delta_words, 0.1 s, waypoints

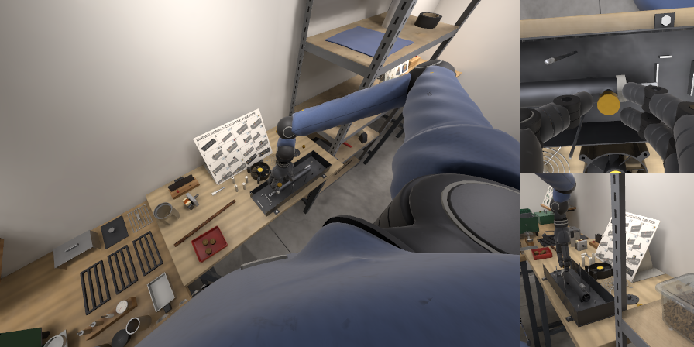R 103 797 487, 0 100 0, -87 0 -50, 31, tips 0 -27 177, 15 25 178, -15 26 178. Base. Head -24 55. Camera 1726, 0 82 57, 100 0 0

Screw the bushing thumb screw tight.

R right 0 ccw 34 open 1t500500500i500501500 B500500500 E496498
